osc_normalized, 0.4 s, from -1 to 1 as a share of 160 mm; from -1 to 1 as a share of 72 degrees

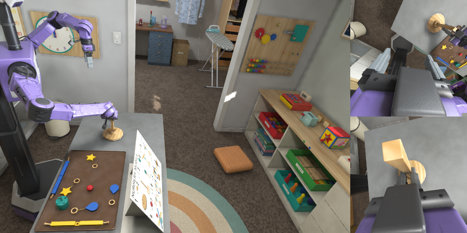R 488 -277 155, 25 59 -77, 92 -39 0, 15. L 416 -52 453, 0 0 -100, 0 -100 0, 94. Base. Camera 230 -1433 992, 45 70 -56, 88 -47 12

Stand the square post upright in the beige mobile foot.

[0.007, 0.021, -0.015, -0.011, -0.003, -0.001, 1.00, 0.004, 0.007, -0.001, 0.000, 0.000, 0.000, -1.00, 0.000, 0.000, 0.000]
